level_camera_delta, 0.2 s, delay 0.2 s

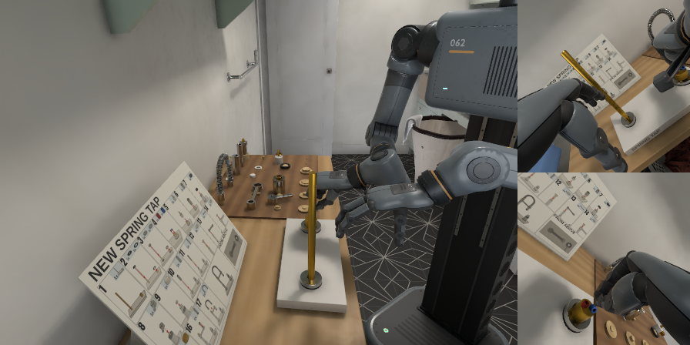R 128 462 744, -32 91 26, -88 -38 27, 0, tips 15 40 124, 24 49 124, 6 44 67, -13 42 60. L 201 385 513, -26 97 6, 94 26 -22, 96, tips 17 13 122, 29 -106 123, 6 -107 125, -18 -107 121. Base. Camera 570, -3 42 91, 100 6 0

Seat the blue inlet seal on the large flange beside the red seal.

R500500500500500500551t500453500i504550502m500499507r500498506 L500500500 B500500500
